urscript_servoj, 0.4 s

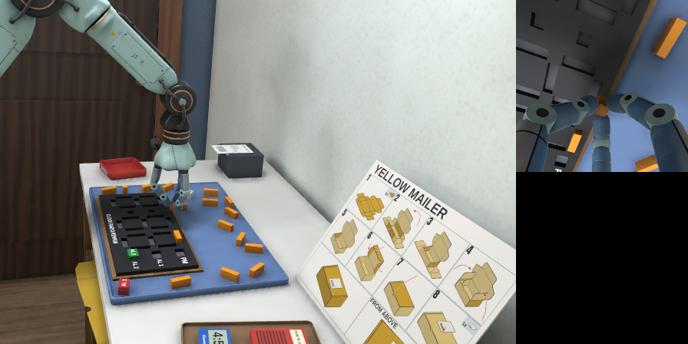R joints -9 19 104 -3 47 8, 451 76 923, 1 0 -100, 100 4 1, 11, tips 0 -13 146, 13 6 147, -12 7 147. Torso joints 227. Base. Camera 417 -1121 1463, 18 92 -35, 98 -15 10
servoj([-0.1648, 0.3270, 1.8223, -0.0437, 0.8187, 0.1478])
rq_move(235)
set_thumb([0.000, -0.013, 0.146])
set_index([0.013, 0.006, 0.147])
set_middle([-0.012, 0.007, 0.147])
set_torso([0.227])
set_base([0.000, 0.000, 0.0000])

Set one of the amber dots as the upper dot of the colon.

servoj([-0.2733, 0.2782, 1.9643, -0.0679, 0.7376, 0.1181])
rq_move(255)
set_thumb([0.000, -0.008, 0.144])
set_index([0.006, 0.003, 0.144])
set_middle([-0.006, 0.003, 0.143])
set_base([0.000, 0.000, 0.0001])
